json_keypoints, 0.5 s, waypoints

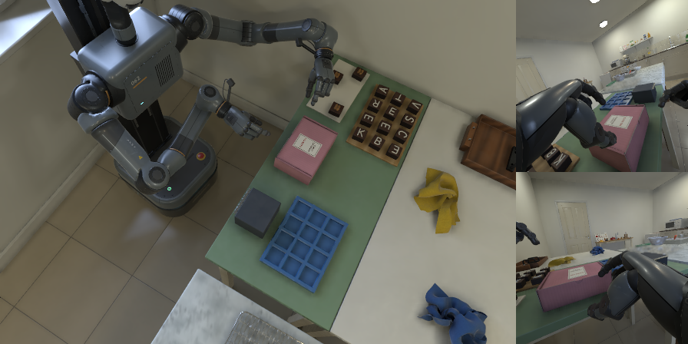R 483 142 80, 63 50 -59, 76 -54 37, 39, tips 17 9 124, 27 84 125, 6 44 75, -13 40 67. L 572 307 170, 17 -59 -79, -67 52 -53, 38, tips 17 -9 124, 27 -84 125, 6 -44 75, -13 -41 67. Base. Camera 847 -447 1197, -22 36 -91, 79 61 5
{"right": {"points": [407.3, 82.3, 151.1, 461.1, 157.9, 69.5, 505.7, 126.4, 90.9], "thumb": [16.7, 8.7, 123.7], "index": [26.9, 83.8, 124.9], "middle": [5.6, 44.1, 74.8], "ring": [-13.1, 40.1, 66.7]}, "left": {"points": [552.1, 378.1, 264.7, 552.7, 322.4, 154.5, 591.5, 291.9, 185.5], "thumb": [17.0, -8.8, 123.7], "index": [26.9, -83.6, 124.7], "middle": [5.6, -43.5, 75.1], "ring": [-13.1, -40.7, 66.7]}, "base": [0.0, 0.0, 0.000]}

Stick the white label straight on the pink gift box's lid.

{"done": true}
